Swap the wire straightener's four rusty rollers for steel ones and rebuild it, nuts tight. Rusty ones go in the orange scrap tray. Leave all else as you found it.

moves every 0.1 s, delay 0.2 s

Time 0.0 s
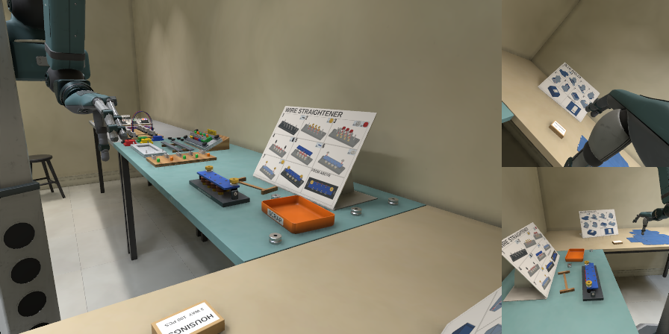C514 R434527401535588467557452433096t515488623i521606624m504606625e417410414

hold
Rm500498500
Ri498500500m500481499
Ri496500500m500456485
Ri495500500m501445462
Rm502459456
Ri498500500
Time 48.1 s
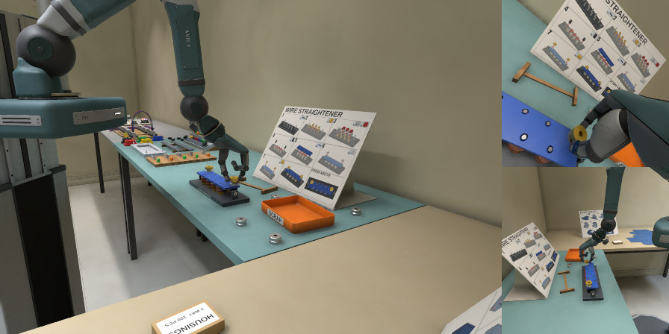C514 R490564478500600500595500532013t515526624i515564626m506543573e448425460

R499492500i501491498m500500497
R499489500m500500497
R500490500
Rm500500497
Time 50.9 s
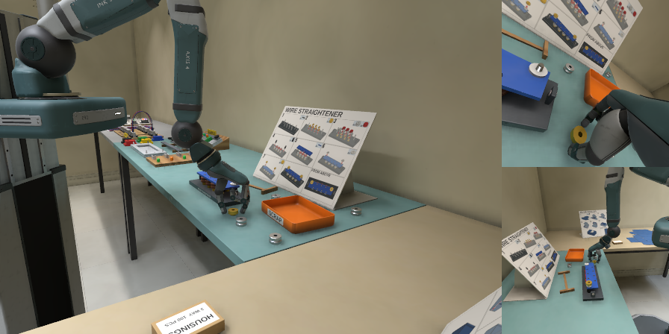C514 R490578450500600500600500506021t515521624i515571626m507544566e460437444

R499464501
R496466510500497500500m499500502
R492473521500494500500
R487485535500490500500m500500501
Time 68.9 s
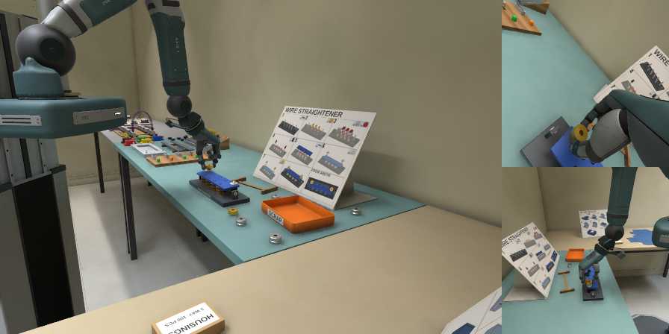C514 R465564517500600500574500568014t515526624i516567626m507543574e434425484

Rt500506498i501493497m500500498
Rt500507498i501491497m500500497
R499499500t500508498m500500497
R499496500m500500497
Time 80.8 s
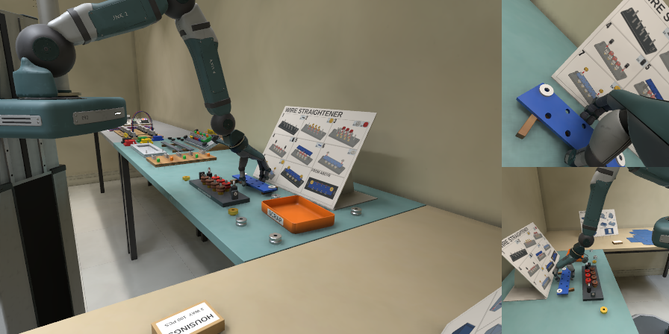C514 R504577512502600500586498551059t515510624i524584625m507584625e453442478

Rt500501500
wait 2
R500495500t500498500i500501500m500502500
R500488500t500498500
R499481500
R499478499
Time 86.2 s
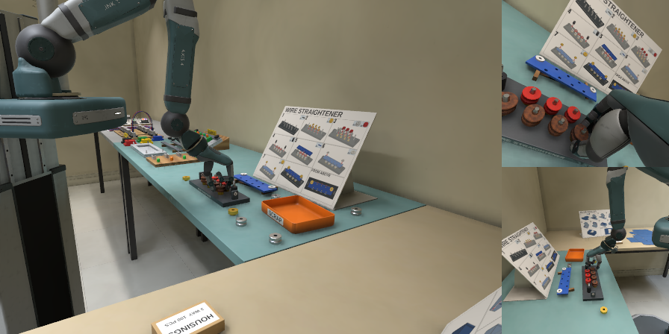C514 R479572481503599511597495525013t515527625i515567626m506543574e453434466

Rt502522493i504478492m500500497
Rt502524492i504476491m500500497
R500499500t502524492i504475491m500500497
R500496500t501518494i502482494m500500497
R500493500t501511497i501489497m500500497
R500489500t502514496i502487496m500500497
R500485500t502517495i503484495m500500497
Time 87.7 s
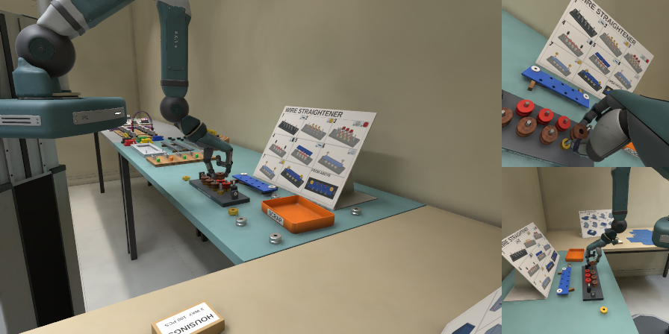C514 R479562481502599511597495524010t515529624i519565626m507544563e447424463

R506491495500502500500t505518495i498481493
R515490487500505500500t505517495i499482494
R525496477500508501500t503516495i502484495
R534500470500510501500i502485495
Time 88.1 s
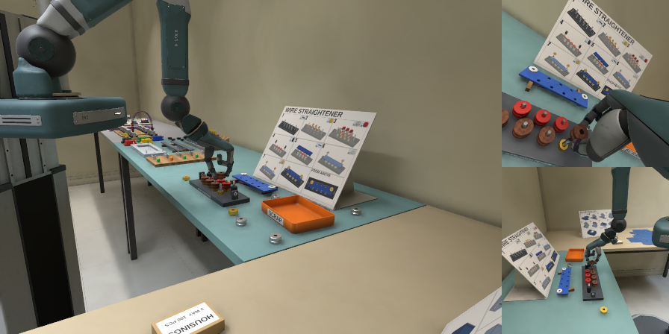C514 R479562480502599511597495524011t514529624i516565626m507545563e446422462

R539501466500511501500t500515496i502486496
R540500465500511501500
R539499464500511501500t500514496i502486496
R539499463500510501500
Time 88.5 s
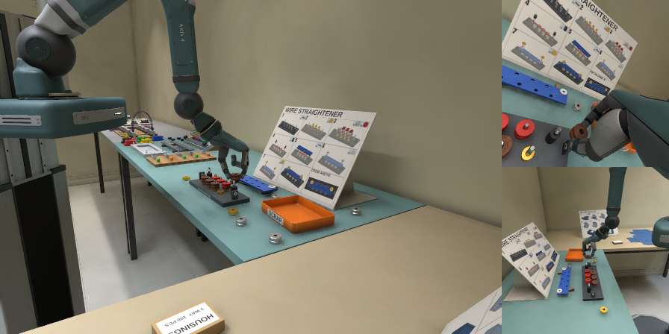C514 R493560469502599510600497509011t517529624i515565625m507545563e448422453

R539500463499509500500i502487496
R540500463499508500500t500514496
R540499463500508501500
R539500463500508501500
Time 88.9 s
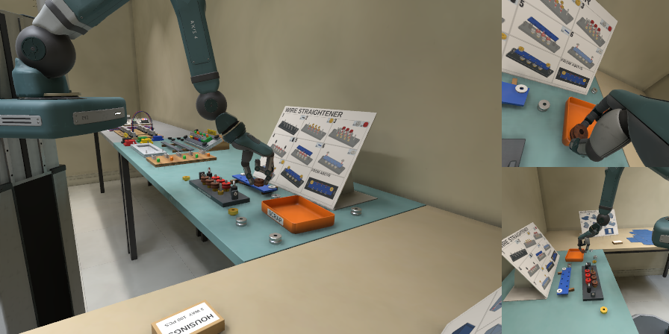C514 R509560454502599510600498494012t517528624i515565625m507545563e452425444

R538502464500508500500
R534509468500506500500
R526520475500504500500
R516529484500503500500
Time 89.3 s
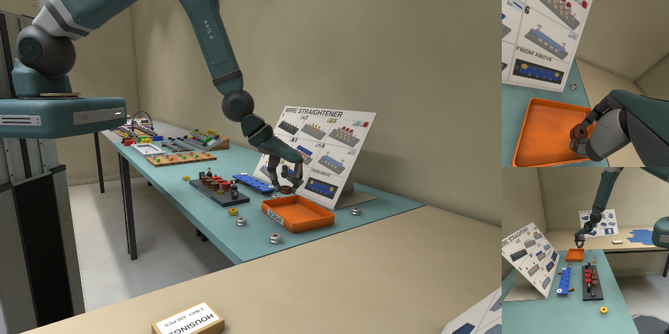C514 R526560439502599510598500483012t516529624i515565625m507545563e456430437

R507532492
R502528497
R500522499
R499513500t500507498i501493498
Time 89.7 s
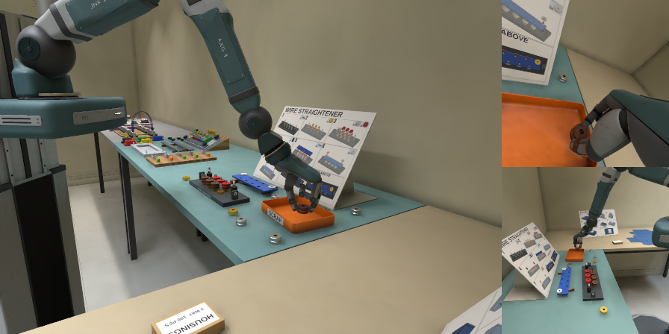C514 R534570432501599510598501478012t516529624i515565625m507545563e462442433

R499505500t500501500i500499500
Rt500498500i500502500
R500500500t500496500i500504500
Rt500496500i500504500
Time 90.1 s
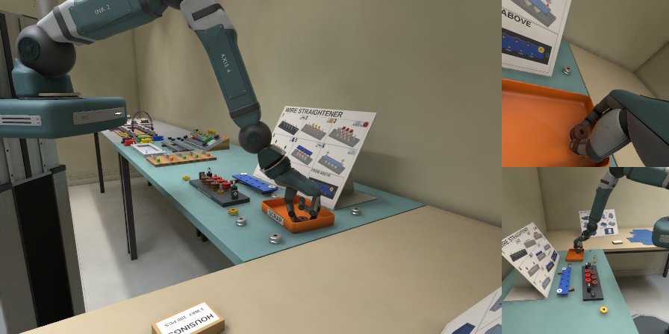C514 R534578431502600510598500478013t516528624i515566625m507545563e465447432

hold
Rm500499505
R500495500t499498500i500502500m500499506
R500487500m500500506
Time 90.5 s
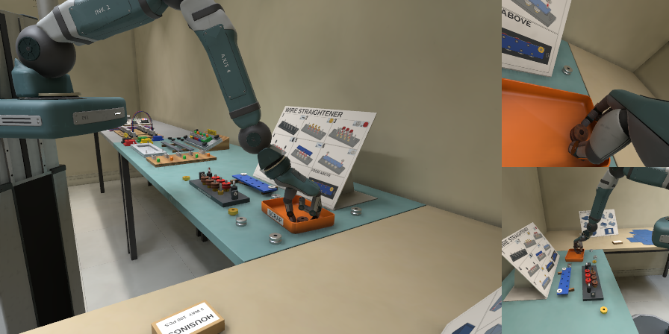C514 R534578431502600510598500478019t516524625i515570626m507545563e465447432

R499476500m500500506
R496467500m500500502
R488465500499499500500t500496500i500503500m500500502
R475470501498497501500m500500502
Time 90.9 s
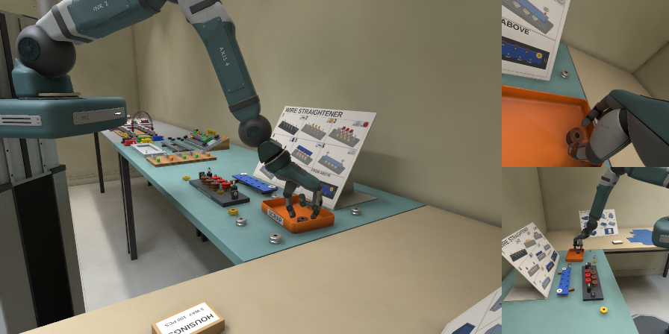C514 R534572431502600510598500478021t515522625i515572626m507544570e463442433

R462480502497496501500t500497500
R453491503497495501500m500500502
R449498503496495501500
R448501503496495501500
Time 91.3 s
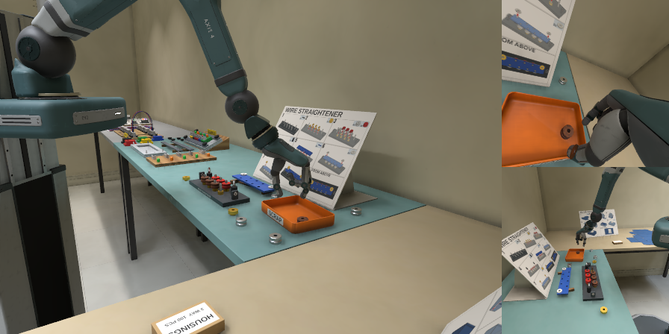C514 R524560432502600507598500481026t515519625i515575626m507544573e455429433

R453507503496495501500
R462518502497496501500
R475525502
R489524501499499501500
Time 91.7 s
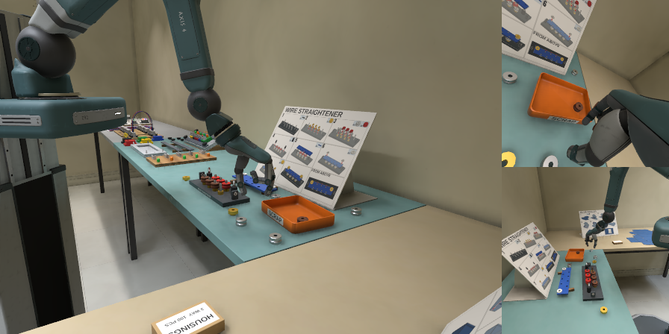C514 R502560433501600501599499489026t515519625i515575626m507544574e450423434

R497517500
R500508500
hold
hold
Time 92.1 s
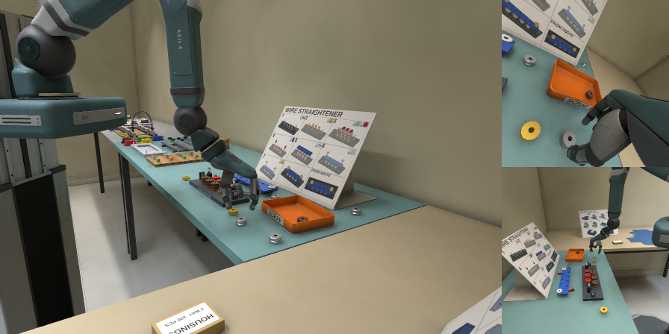C514 R496570433500600500600500491026t515519625i515575626m507544574e455429433

hold
R500508500t500502500i500499500
R500517501500500500500
R500520501t500501500
R500517500i500499500
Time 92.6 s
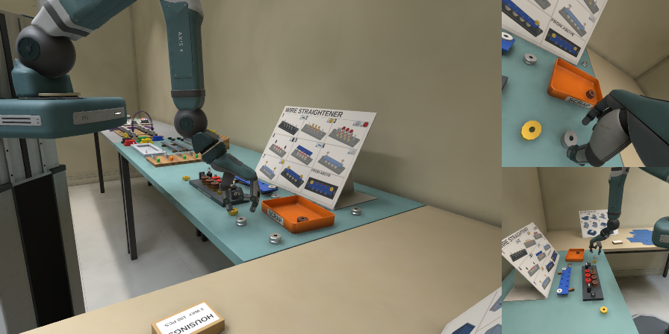C514 R496571433500600500600500491026t515519625i515575626m507544574e456431433

R500510500
hold
R500500500
hold
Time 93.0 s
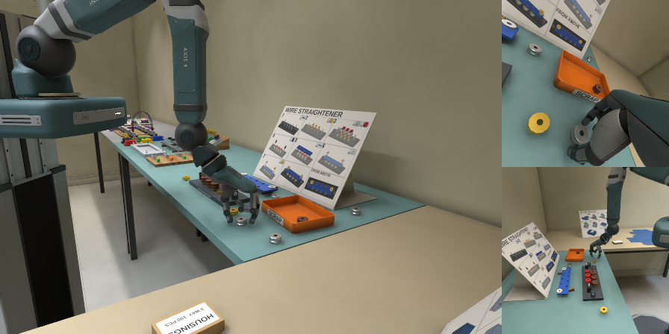C514 R496578434500600500600500491024t515520625i515574626m507544574e460438433

Rt500505500i500494500
hold
Rt500505500i500494500
Rt500505500i500494500
Rt500504500i501494500
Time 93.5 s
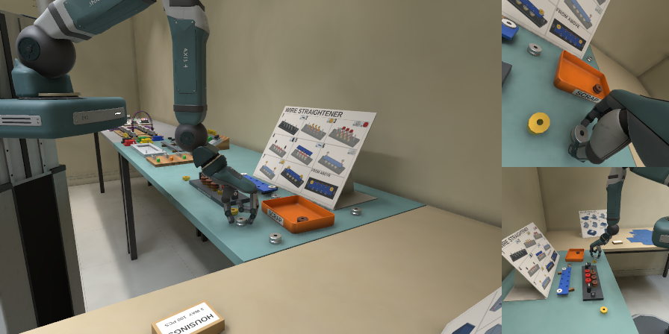C514 R496578434500600500600500491017t515524625i515569626m507544574e460438433

Rt500505500
Rt500504499i501495499
Rt500509497i501490497m500500498
R500499500t501513496i502486495m500500497
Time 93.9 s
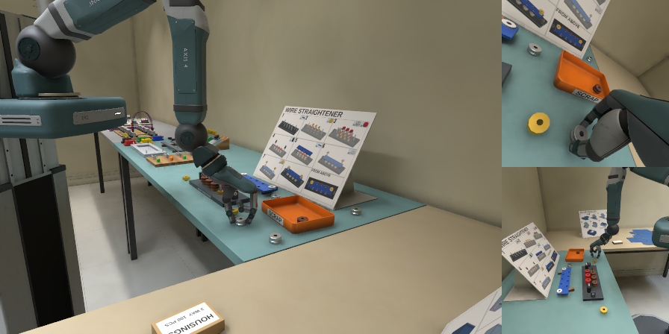C514 R496578434500600500600500491013t515526625i516566626m507544574e460438433

R500492500m500500497
R500483500t501515496i502487496m500500497
R499473502m500500497
R498466505500499500500m500500497
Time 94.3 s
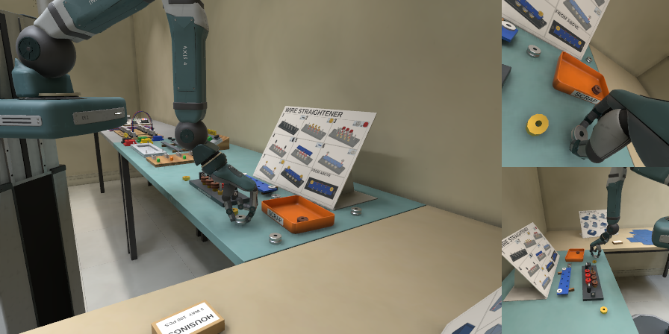C514 R496577434500600500600500491012t515527624i516564625m507544571e460436433

R494466515500496500500
R490471526500493500500t501514497m500500497
R487482537500490500500
R484492544500488500500m500500497
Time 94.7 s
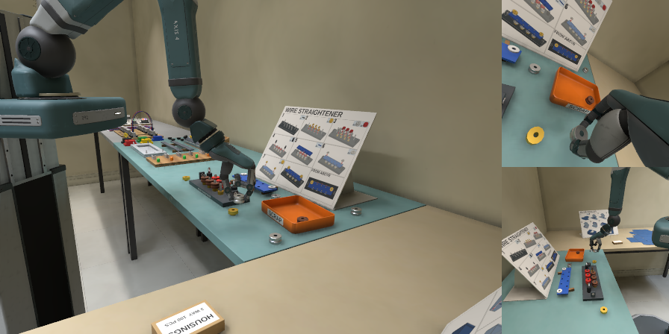C514 R494563438500600500600500495012t515527624i516564625m507544567e451425436

R482498547500487500500
R482499549500487500500m500501498
R482500549500486501500
R482501549500486501500
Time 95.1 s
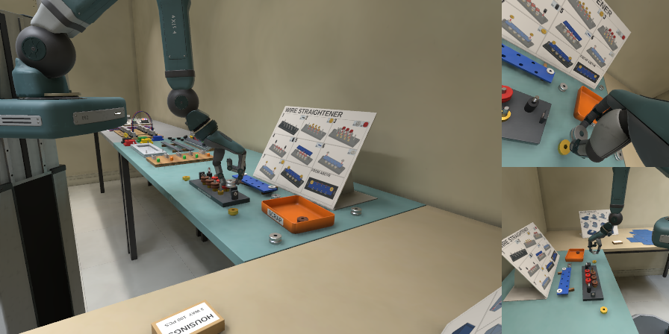C514 R488559456500600499599500513012t515527624i516564625m507544564e447420446

R482502547501487500500
R484504543501488500500
R489510530501492500500
R494514516501496500500
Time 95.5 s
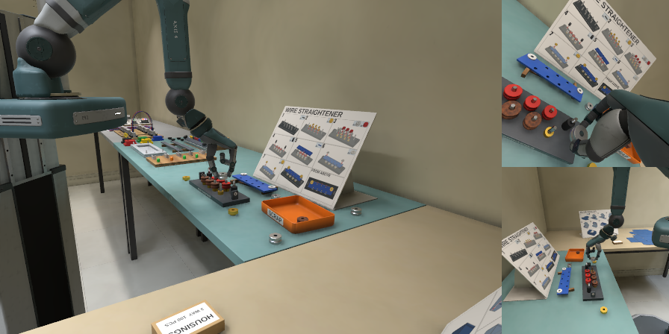C514 R482560473500600499595500530012t515527624i516564625m507545563e444419458

R497510506
hold
R500500501
hold
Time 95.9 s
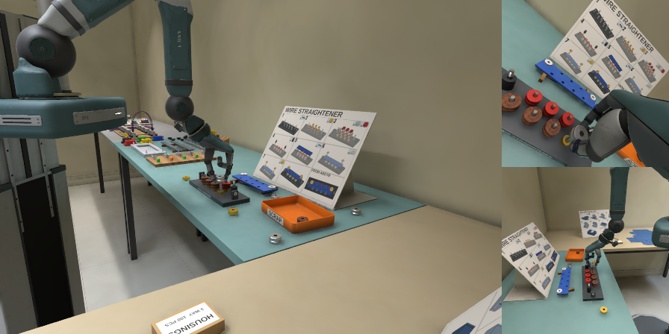C514 R479564481500600500593500538012t515527624i516564625m507545563e446423464

hold
R500502500t502514496m500500499
R500504500
R501505500
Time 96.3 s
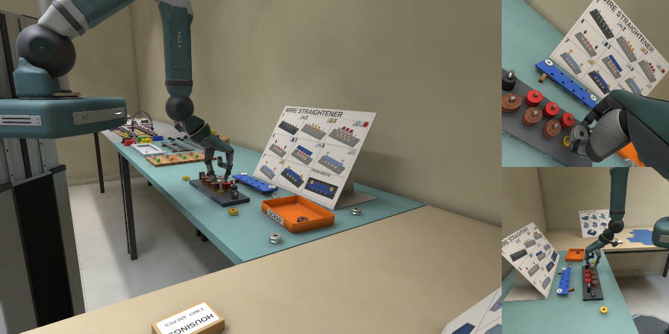C514 R479564481500600500593500538012t515527624i516564625m507545563e446424464

R501506500
R500506500
R500505500
R500505500
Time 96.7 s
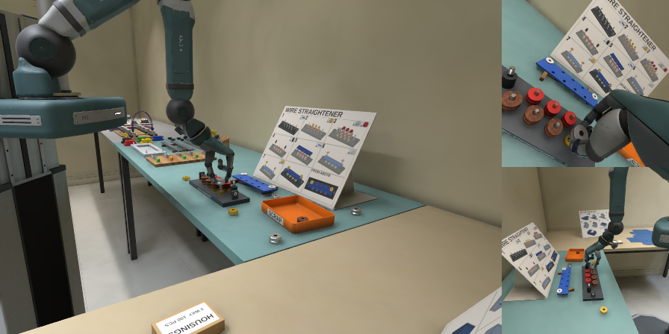C514 R479567481500600500593500538012t516527624i516564625m507545562e448426465

R500506500
R500506500
R500505500
R500505500
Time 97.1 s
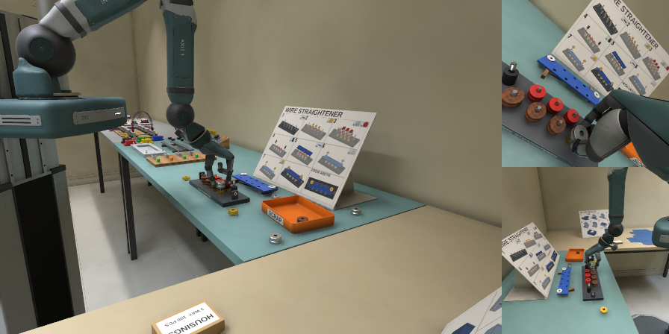C514 R479569481500600500593500538012t516527624i516564625m507545562e449428465

R500506500
R500506500
hold
hold
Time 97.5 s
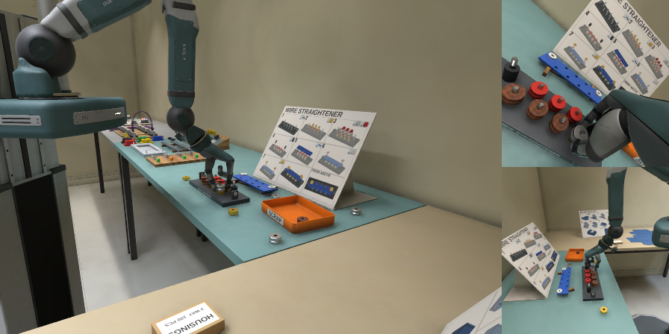C514 R479572481500600500593500538012t516527624i516564625m507545562e451430466

hold
R500501500t501510497i501490497
Rt500503499i500497499
Rt500499500i500501500
R500499500t500497500i500503500
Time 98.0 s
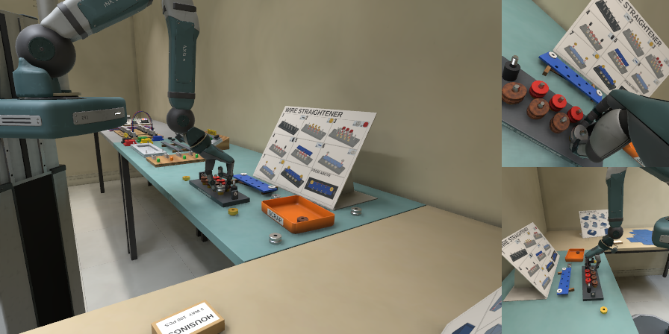C514 R479572481500600500593500538013t516527624i515564625m507545562e451431466

R500491500t500497500i500503500
R499483501499499500500
R495481505498495498500i500502500m500499503
R492484511497490496500t499500500m500498507
R489491515496487495500m499499509
